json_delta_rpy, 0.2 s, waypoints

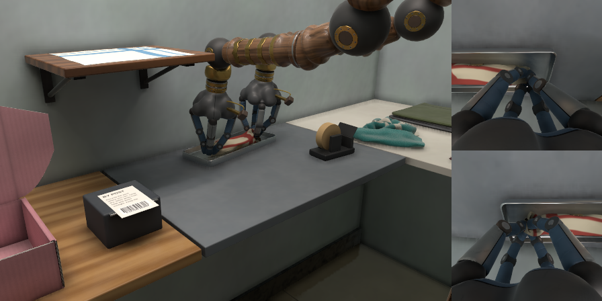R 731 -70 36, 17 3 -99, 57 81 12, 2, tips 0 -10 179, 14 -2 177, 0 12 179, -12 3 180. L 696 140 35, 17 3 -98, -80 58 -12, 0, tips 0 8 183, 12 2 181, -2 -10 184, -10 0 184. Base. Camera -232 771 432, 75 -56 -34, -60 -80 -1

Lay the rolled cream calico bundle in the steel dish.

{"right": {"position": {"x": -0.7, "y": 7.3, "z": -4.7}, "rotation": {"roll": 0.0, "pitch": 0.0, "yaw": 0.1}, "grip": 0.00, "thumb": {"thumb_x": 0.0, "thumb_y": 23.8, "thumb_z": -15.7}, "index": {"index_x": -27.3, "index_y": 1.3, "index_z": -18.8}, "middle": {"middle_x": -0.3, "middle_y": -33.2, "middle_z": -24.1}, "ring": {"ring_x": 35.0, "ring_y": -2.4, "ring_z": -25.2}}, "left": {"position": {"x": -0.4, "y": 7.9, "z": -4.8}, "rotation": {"roll": 0.0, "pitch": 0.0, "yaw": 0.1}, "thumb": {"thumb_x": 0.0, "thumb_y": -31.3, "thumb_z": -18.8}, "index": {"index_x": -36.5, "index_y": -2.1, "index_z": -27.1}, "middle": {"middle_x": 1.6, "middle_y": 44.1, "middle_z": -28.6}, "ring": {"ring_x": 43.5, "ring_y": -0.2, "ring_z": -28.8}}}
